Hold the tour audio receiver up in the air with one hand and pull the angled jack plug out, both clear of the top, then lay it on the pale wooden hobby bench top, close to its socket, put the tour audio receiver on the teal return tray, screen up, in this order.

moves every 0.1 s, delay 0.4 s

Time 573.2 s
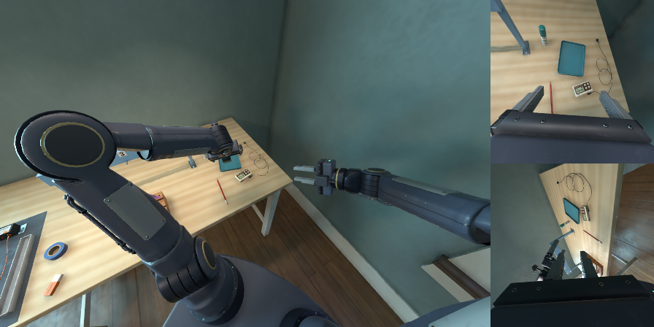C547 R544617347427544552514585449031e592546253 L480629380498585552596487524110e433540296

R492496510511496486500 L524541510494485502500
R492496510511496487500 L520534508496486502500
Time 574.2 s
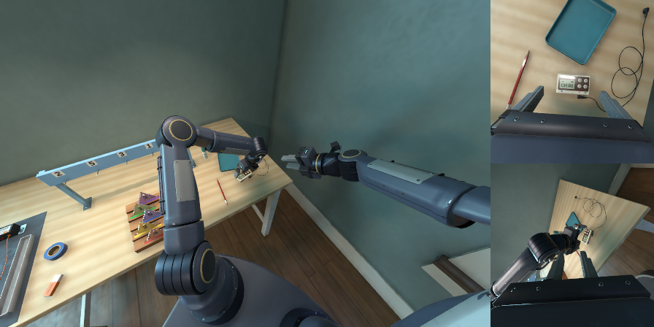C547 R537614358442556559558580482031e585543255 L499663389478594528579500562110e450571342

hold
hold
R500499498 L500498498
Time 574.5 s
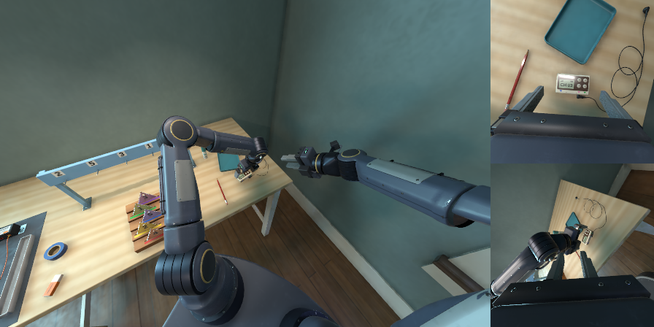C547 R537614358442556559559579484031e584543255 L499664389478594527578500562110e450571343

hold
R500499498
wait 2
L499506501
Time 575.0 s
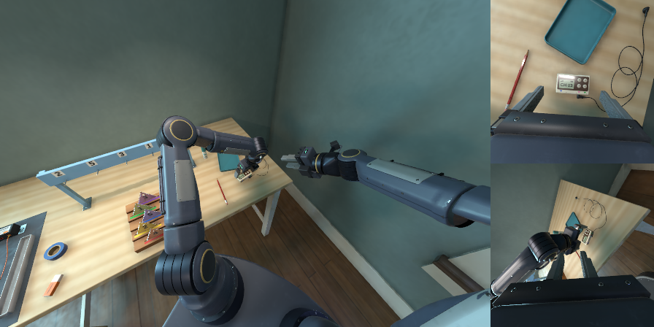C547 R537614358442556559559579484031e585543255 L499664389478594528579500562110e450571343

L498513503
L497520505501499500500
L496524506
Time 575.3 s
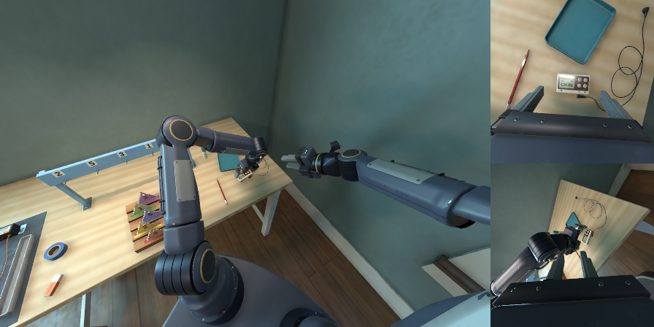C547 R537614358442556559559579484031e585543255 L499663389478594528579500562110e450571343

L496522505
L496517504
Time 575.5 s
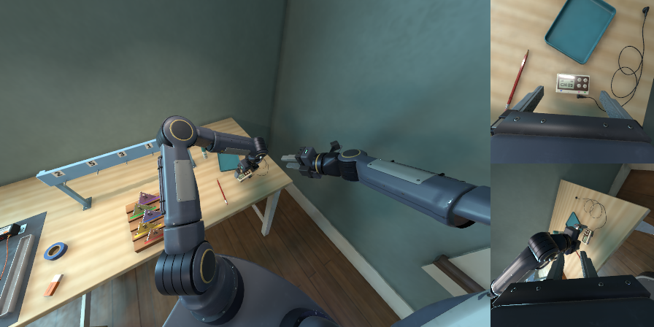C547 R537614358442556559559579484031e585543255 L499665389478594528579500562110e450572343

L498510502
L498506501
